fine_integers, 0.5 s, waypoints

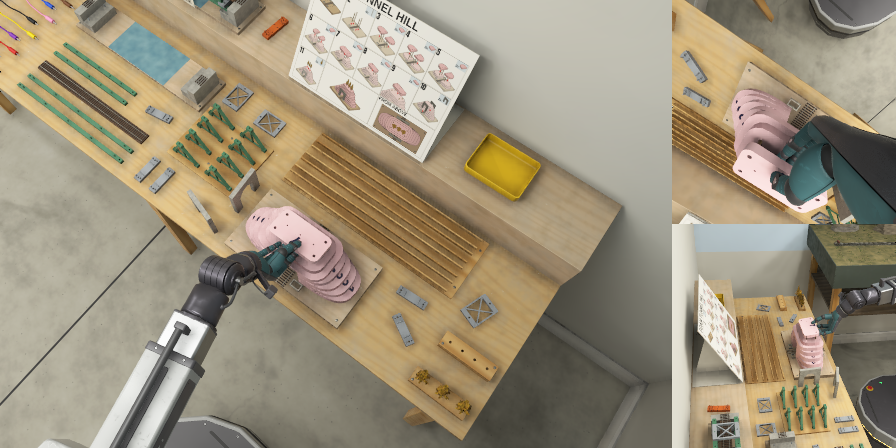R 718 135 145, 97 -7 -24, -24 0 -97, 10, tips 15 34 122, 21 58 122, 4 59 122, -12 63 118, -27 74 108. Base. Camera 463 -206 1386, 27 23 -93, 66 -75 0
71820,13486,14503,-13562,14331,-11441,956,1534,3415,12182,2100,5848,12196,414,5894,12207,-1220,6263,11846,-2699,7362,10770,0,0,0

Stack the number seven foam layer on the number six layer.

71823,13519,14444,-13665,14406,-11419,1135,1534,3315,12182,2104,5954,12198,413,6000,12215,-1218,6270,11844,-2716,7507,10802,-7,-9,-1
